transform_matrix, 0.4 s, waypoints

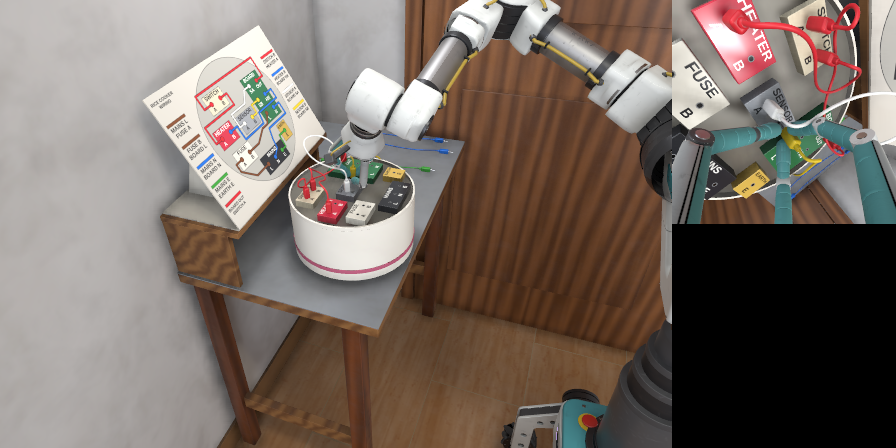R 667 -149 934, 30 -46 -84, 40 -74 54, 9, tips 0 -10 200, 10 5 200, -10 5 200. Base. Camera 351 764 1553, 29 -73 -61, -94 -32 -7
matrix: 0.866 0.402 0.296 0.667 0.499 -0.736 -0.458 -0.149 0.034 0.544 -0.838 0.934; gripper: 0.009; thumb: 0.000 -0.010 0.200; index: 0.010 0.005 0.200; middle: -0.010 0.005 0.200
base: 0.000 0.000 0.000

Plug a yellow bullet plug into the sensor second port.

matrix: 0.866 0.403 0.296 0.667 0.499 -0.736 -0.458 -0.150 0.034 0.544 -0.838 0.943; gripper: 0.000; index: 0.000 0.002 0.197; middle: -0.001 0.004 0.198
